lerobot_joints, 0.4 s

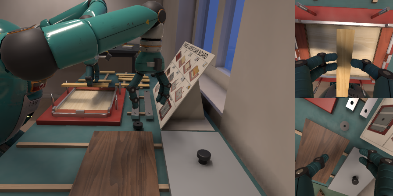R joints 110 71 -60 86 95 -104 16, 570 -279 952, 1 -2 -100, 90 43 0, 71, tips 0 -45 145, 12 44 146, -12 44 147. L joints 144 45 -93 117 -67 74 2, 370 -7 916, 2 2 -100, -8 -100 -2, 27, tips 0 23 130, 12 -21 130, -12 -21 131. Torso joints 366. Base. Camera 492 -827 1178, 12 92 -36, 99 -12 4
{"right_j1.pos": 110.3, "right_j2.pos": 71.3, "right_j3.pos": -60.3, "right_j4.pos": 86.0, "right_j5.pos": 95.4, "right_j6.pos": -104.4, "right_j7.pos": 15.7, "right_grip.pos": 57, "right_thumb_x.pos": 0.0, "right_thumb_y.pos": -44.9, "right_thumb_z.pos": 145.5, "right_index_x.pos": 11.5, "right_index_y.pos": 43.5, "right_index_z.pos": 146.3, "right_middle_x.pos": -11.5, "right_middle_y.pos": 43.8, "right_middle_z.pos": 146.5, "left_j1.pos": 144.2, "left_j2.pos": 44.5, "left_j3.pos": -93.2, "left_j4.pos": 116.8, "left_j5.pos": -67.0, "left_j6.pos": 73.8, "left_j7.pos": 2.2, "left_grip.pos": 21, "left_thumb_x.pos": 0.0, "left_thumb_y.pos": 22.7, "left_thumb_z.pos": 129.6, "left_index_x.pos": 11.5, "left_index_y.pos": -21.0, "left_index_z.pos": 130.5, "left_middle_x.pos": -11.5, "left_middle_y.pos": -20.9, "left_middle_z.pos": 130.8, "t1.pos": 365.7, "forward.pos": 0.0, "left.pos": 0.0, "turn_left.pos": 0.0}

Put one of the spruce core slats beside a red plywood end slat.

{"right_j1.pos": 110.4, "right_j2.pos": 71.3, "right_j3.pos": -60.3, "right_j4.pos": 86.1, "right_j5.pos": 95.4, "right_j6.pos": -104.5, "right_j7.pos": 15.8, "right_grip.pos": 57, "right_thumb_x.pos": 0.0, "right_thumb_y.pos": -45.2, "right_thumb_z.pos": 145.0, "right_index_x.pos": 11.5, "right_index_y.pos": 42.9, "right_index_z.pos": 146.6, "right_middle_x.pos": -11.5, "right_middle_y.pos": 44.2, "right_middle_z.pos": 146.3, "left_j1.pos": 141.3, "left_j2.pos": 29.4, "left_j3.pos": -93.8, "left_j4.pos": 104.4, "left_j5.pos": -70.2, "left_j6.pos": 71.6, "left_j7.pos": 4.8, "left_grip.pos": 9, "left_thumb_x.pos": 0.0, "left_thumb_y.pos": 16.8, "left_thumb_z.pos": 126.7, "left_index_x.pos": 11.5, "left_index_y.pos": -17.4, "left_index_z.pos": 129.4, "left_middle_x.pos": -11.5, "left_middle_y.pos": -16.2, "left_middle_z.pos": 129.4, "t1.pos": 365.1, "forward.pos": 0.1, "left.pos": 0.2, "turn_left.pos": 0.0}
